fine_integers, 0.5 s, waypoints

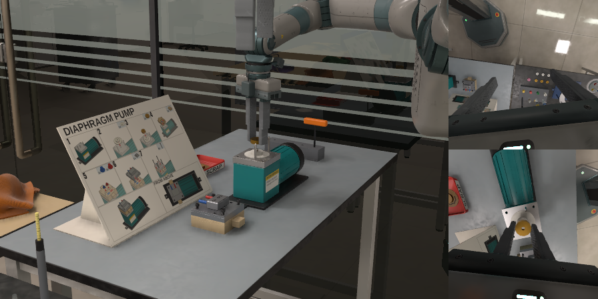R 511 -240 173, 0 0 -100, -79 61 0, 36. L 378 460 532, 0 0 -100, 0 100 0, 128. Base. Camera 198 1347 640, 24 -93 -30, -97 -25 0
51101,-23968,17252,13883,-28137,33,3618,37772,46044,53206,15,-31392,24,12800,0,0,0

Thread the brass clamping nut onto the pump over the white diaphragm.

51074,-23984,16128,13897,-28200,43,0,37736,46064,53241,15,-31396,3,12800,-11,10,-2
